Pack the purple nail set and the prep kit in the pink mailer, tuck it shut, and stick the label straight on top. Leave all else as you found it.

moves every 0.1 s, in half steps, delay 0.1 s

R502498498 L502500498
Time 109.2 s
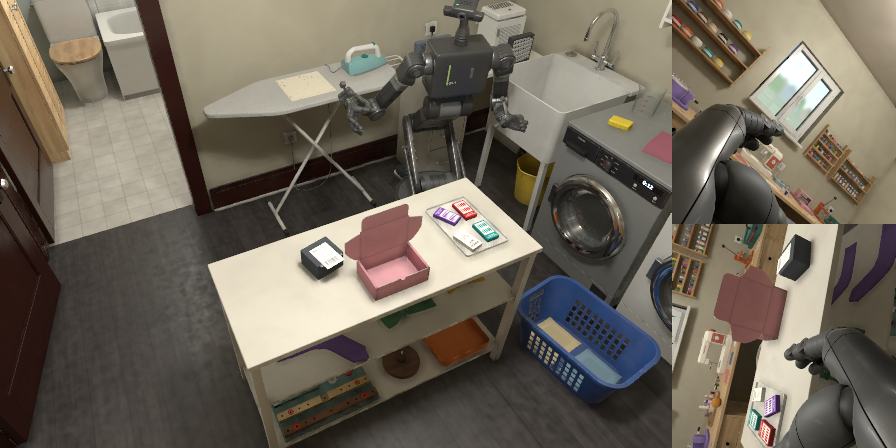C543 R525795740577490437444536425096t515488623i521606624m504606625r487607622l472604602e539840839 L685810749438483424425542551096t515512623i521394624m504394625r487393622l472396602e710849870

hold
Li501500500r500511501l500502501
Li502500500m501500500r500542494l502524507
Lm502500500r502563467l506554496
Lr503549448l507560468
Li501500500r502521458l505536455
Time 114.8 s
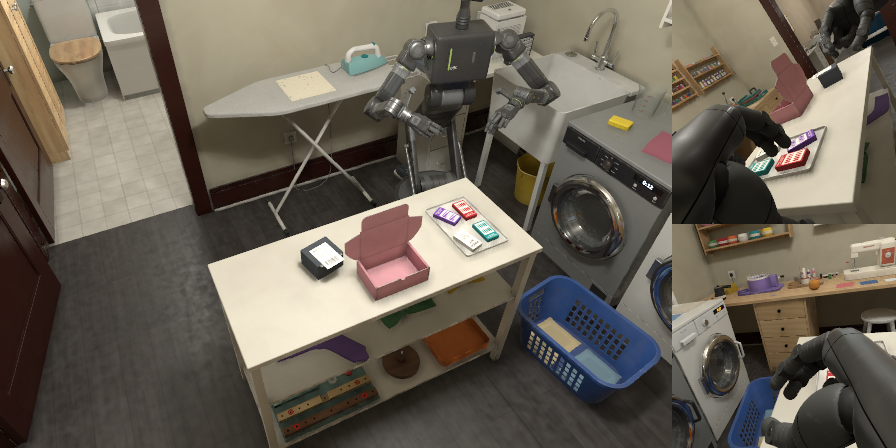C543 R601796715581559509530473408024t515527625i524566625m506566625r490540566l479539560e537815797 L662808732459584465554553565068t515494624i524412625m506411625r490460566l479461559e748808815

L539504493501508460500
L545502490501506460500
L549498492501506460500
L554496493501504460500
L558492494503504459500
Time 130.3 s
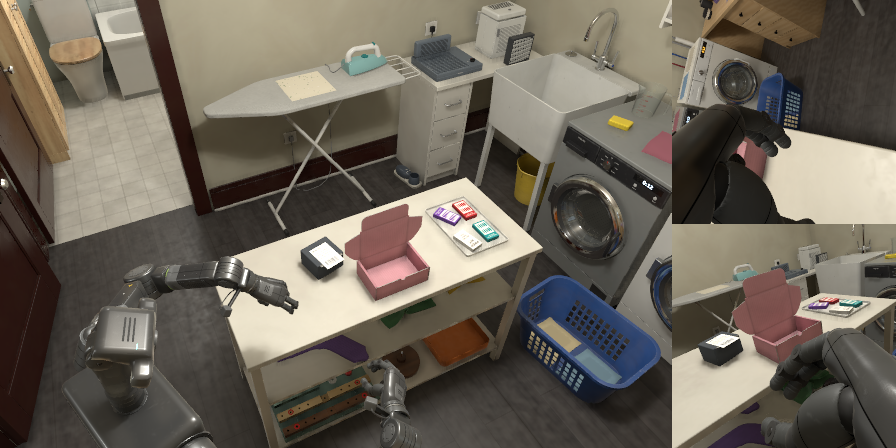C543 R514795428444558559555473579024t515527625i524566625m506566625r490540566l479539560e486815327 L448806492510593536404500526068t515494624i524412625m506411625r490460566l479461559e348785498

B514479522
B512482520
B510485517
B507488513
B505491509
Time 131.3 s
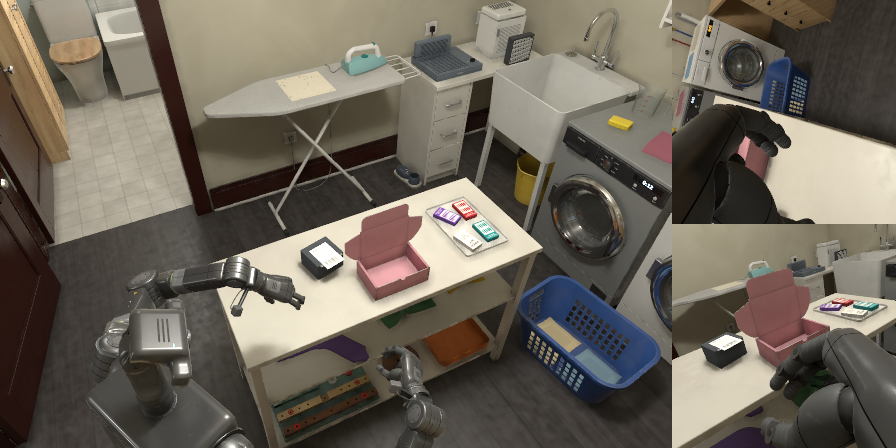C543 R524796437439558554547473584024t515527625i524566625m506566625r490540566l479539560e506815335 L452806494506593537402500518068t515494624i524412625m506411625r490460566l479461559e352785491

hold
hold
R517506510492514501500t500496500i500504500m500504500 L494498499491490491500t500496500i500504500m501504500
R533514520486528500500t500491500i500510500m500510500 L490498499480480482500t500491500i500509500m501509500
R542518525482538500500t500486500i500514500m500514500 L486496500475476479500t500488500i500512500m500512500
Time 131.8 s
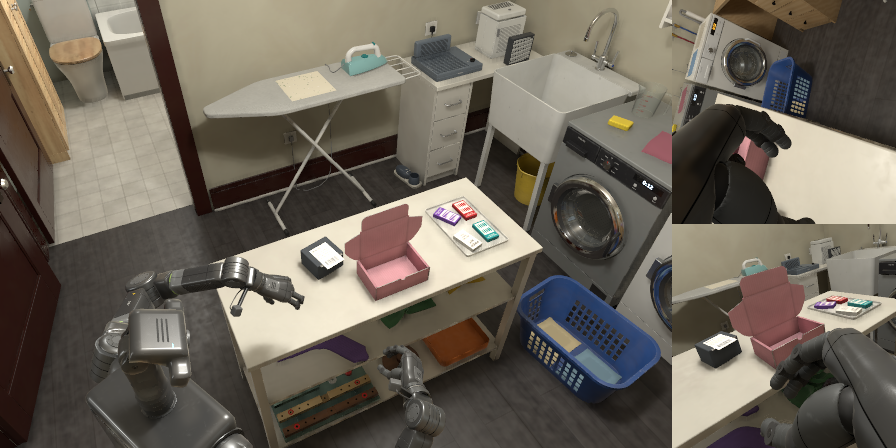C543 R524796437440559554550474583026t515526625i524567625m506567625r490540566l479539560e506815335 L451806494507593535401502516066t515494624i524413625m506412625r490460566l479461559e351786490

R541518521480538499500t500484500i500516500m500516500 L486494500475476479500t500489500i500512500m500512500
R543516517480538499500t500487500i500513500m500513500 L486494502475476477500t500490500i500512500m500512500
R544516512480538501500 L486494504475474477500t500491500i500505500m500505500
R543518508482538500500m500503500 L485494506475474477500t500496500i500505500m500505500
R541518507480536501500 L485492506475476479500t500497500i500503500m500504500
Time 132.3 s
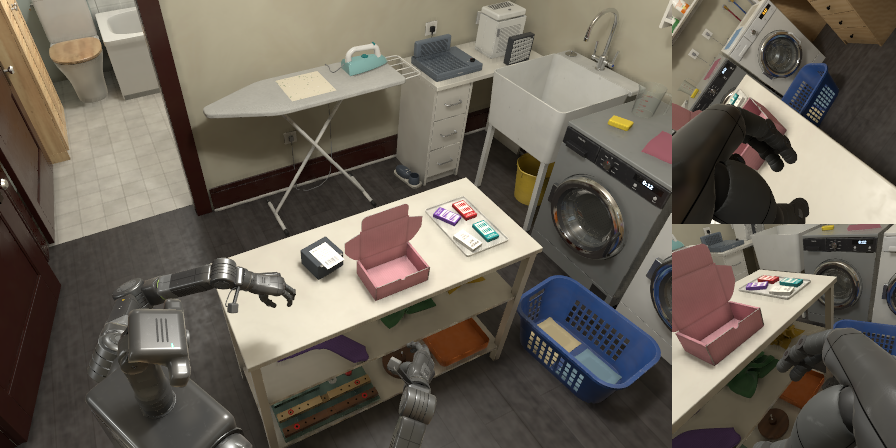C543 R537802443460570560576488564067t515506625i524588625m506588625r490540566l479539560e509812337 L449805494522596516403523489031t515476624i524431625m506430625r490460566l479461559e342789487

R539518503480536499500 L483492508475476479500t500498499m500502499
R538514499480538499500 L483490510475476479500t500489497i499506498m500505498r500500498l500500498
R535516493480538501500 L483490510475474479500t500499500i500501500m500501500r500500501l500501500
R533514492480538501500 L481490513475476479500t500495499i500503499m500503499r500500499l500500499
R533514488480538501500 L481492513473476477500t500504502i501497501m500499501r500500501l500500501
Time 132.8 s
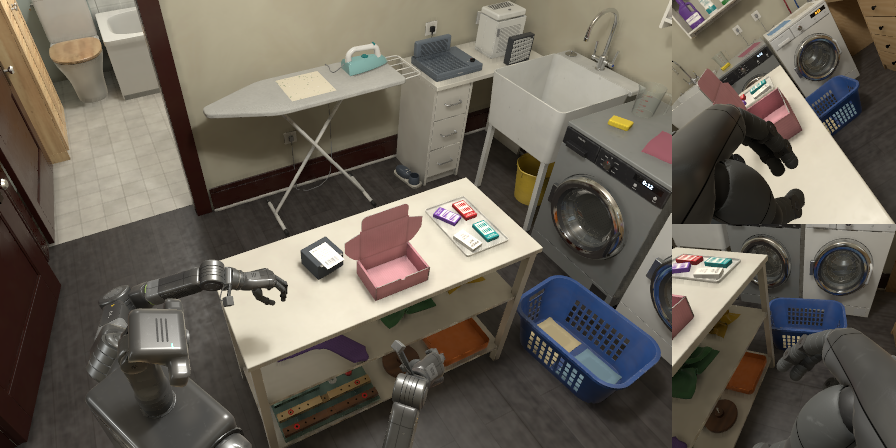C543 R547806443477579557591496541068t515505625i524589625m506588625r490540566l479539560e511811342 L446803495536593503413535466019t515469623i523436625m506435624r490460565l479461559e333792482

R530512486480536499500 L480490515475476477500
R528510482480536499500 L480490515475474479500m500498501
R526510481480536501500 L478490517475474479500t500501500
R521510479480538501500 L476492519475476479500
R519506477482538500500 L475490521475476479500
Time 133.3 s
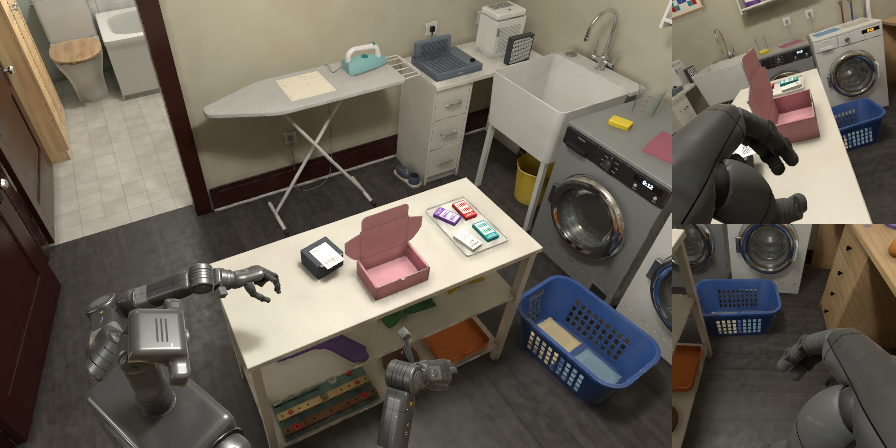C543 R556810439496588546600501507068t515505625i524589625m506588625r490540566l479539560e513809349 L441800499555583492432539438024t515473625i524433625m506434625r490460566l479461559e324794477

R517504476480536499500 L475490521475476479500
R513504474482534500500 L473492522475474477500
R508500483488522500500 L471494522475474477500
R503500492494510501500 L471494524475476479500
L469492524475476479500
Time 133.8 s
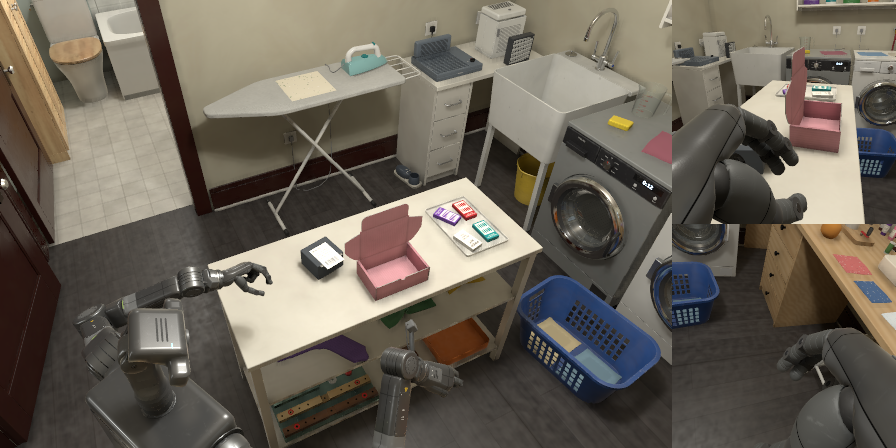C543 R560812433507594534598500481068t515505625i524589625m506588625r490540566l479539560e513808356 L435798505572568489455534417025t515473624i524433625m506434625r490460566l479461559e317797469

L471494524477476481500
L480496515484484486500
hold
hold
hold
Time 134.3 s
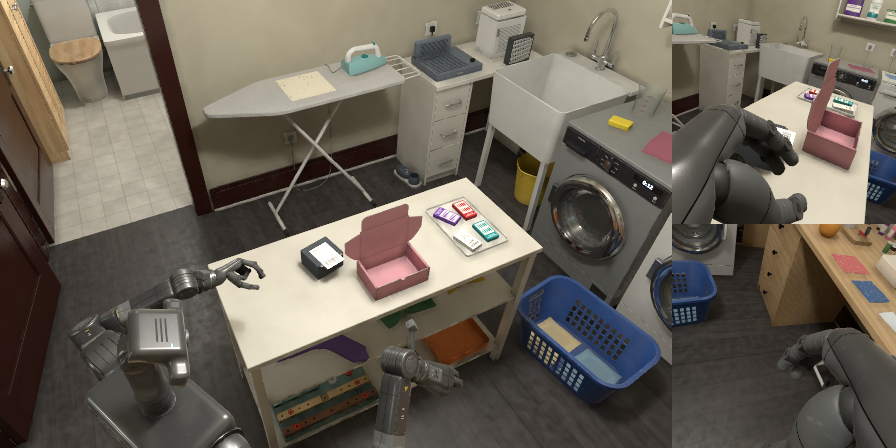C543 R560812433506594533598500481068t515505625i524589625m506588625r490540566l479539560e514807357 L430797509581558491470527408025t515473624i524433625m506434625r490460566l479461559e315802463

hold
hold
R502500498 L502498498
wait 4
B501498502
B504493506
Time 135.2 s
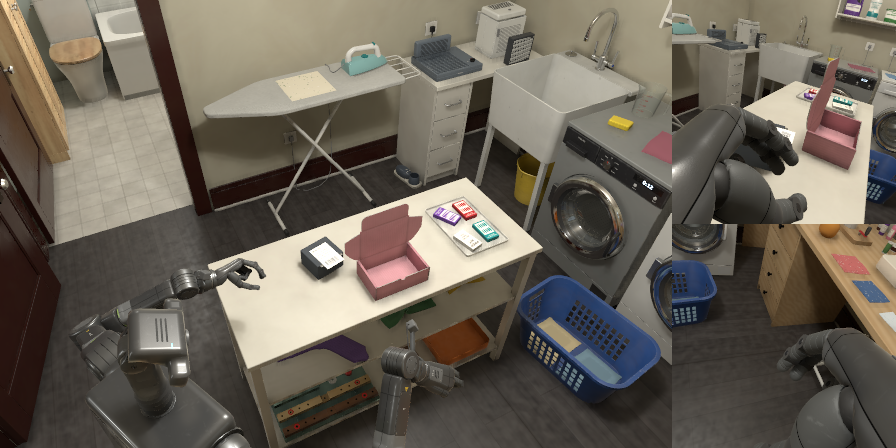C543 R560812433506594533598500481068t515505625i524589625m506588625r490540566l479539560e514807356 L431797509581558491470527408025t515473624i524433625m506434625r490460566l479461559e315802463

B507488510
B510482515
B512478519
B515472523
B517469526
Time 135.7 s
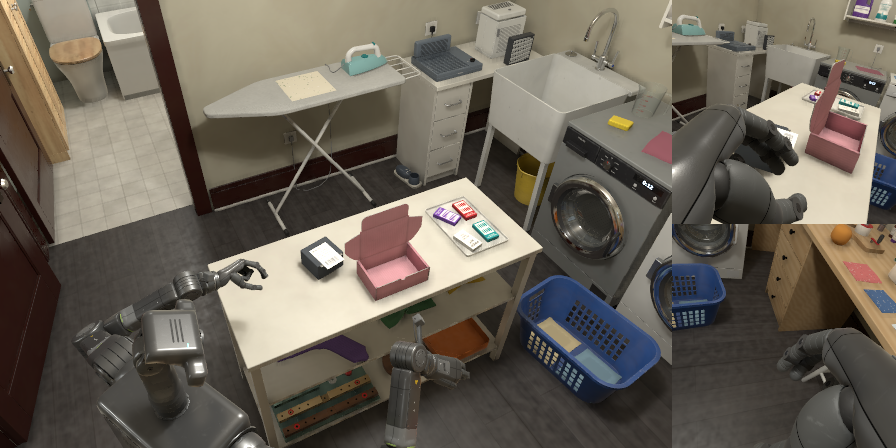C543 R566812439505594534599500486068t515505625i524589625m506588625r490540566l479539560e522807360 L433797509581558495475527407025t515473624i524433625m506434625r490460566l479461559e320802458

B520464531
B523460535
B526456538
B528453541
B530449544
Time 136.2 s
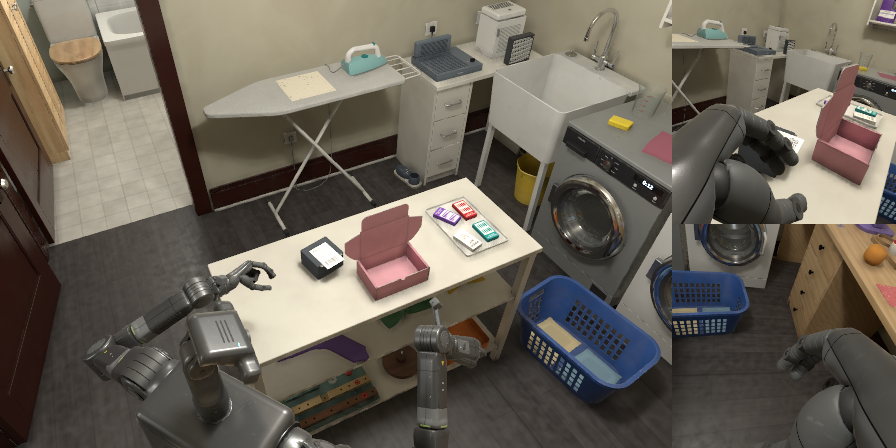C543 R581812456501594534600500498068t515505625i524589625m506588625r490540566l479539560e545807371 L440797509581558505486527405025t515473624i524433625m506434625r490460566l479461559e333802445

B531446547
B533443549
B535441551
B537438554
B538437555
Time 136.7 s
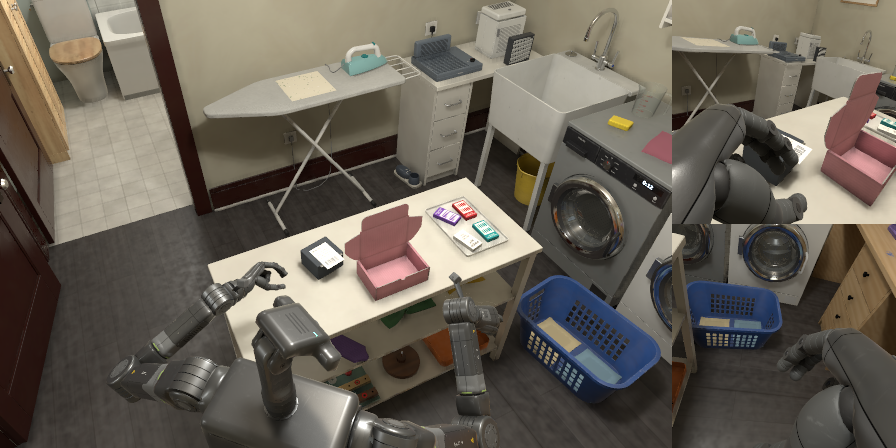C543 R596812479495594534599500514068t515505625i524589625m506588625r490540566l479539560e577807392 L449797509580558517501527404025t515473624i524433625m506434625r490460566l479461559e355802429

B539436556
B540434557
B540434558
B540433559
B540434559
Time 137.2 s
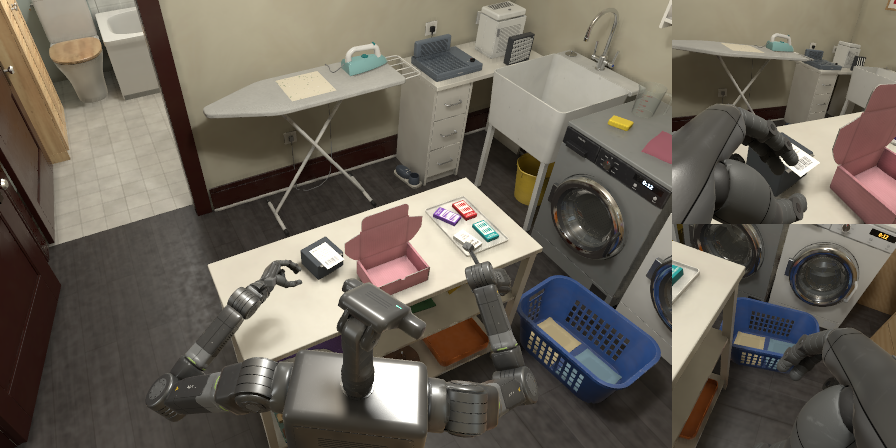C543 R611812514489594532594500533068t515505625i524589625m506588625r490540566l479539560e609807424 L460797513574558533521527406025t515473624i524433625m506434625r490460566l479461559e384802416

B540433558
B539435556
B539435556
B538438555
B537438554
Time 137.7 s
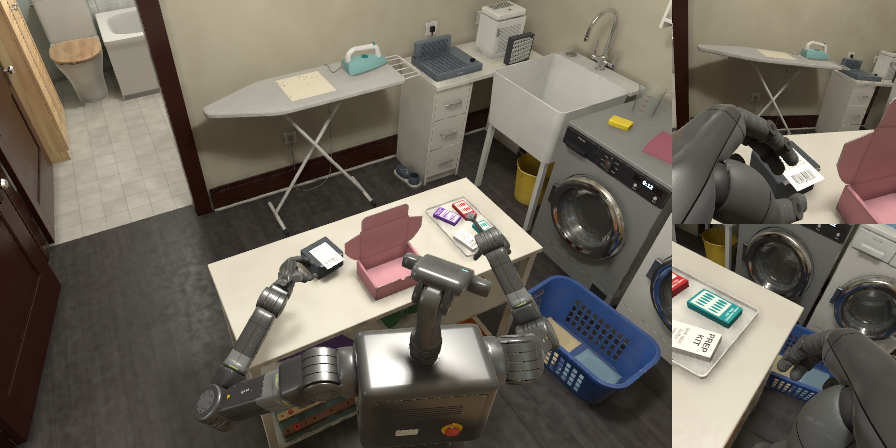C543 R618812554482594529584500554068t515505625i524589625m506588625r490540566l479539560e635807463 L472797520565558549541527413025t515473624i524433625m506434625r490460566l479461559e416802408

B535441552
B533444549
B531447546
B529450543
B527453540
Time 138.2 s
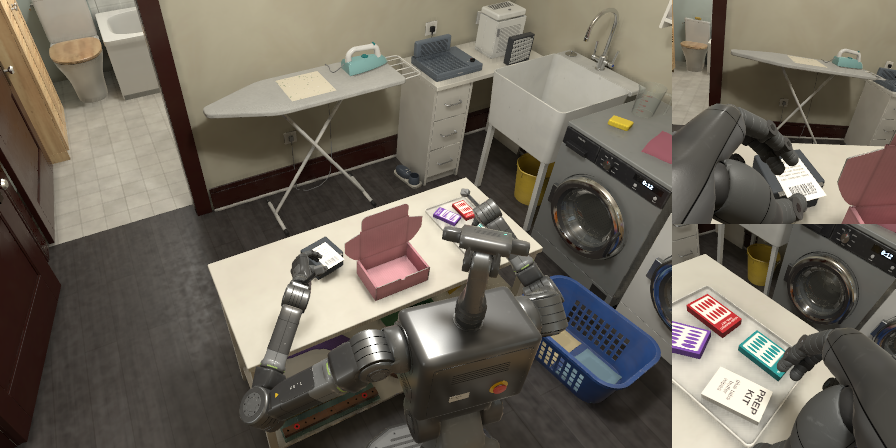C543 R617812587477594525573500568068t515505625i524589625m506588625r490540566l479539560e650807501 L479797527555558560556527422025t515473624i524433625m506434625r490460566l479461559e446802407

B525457537
B522461534
B520465531
B517470526
B515474522
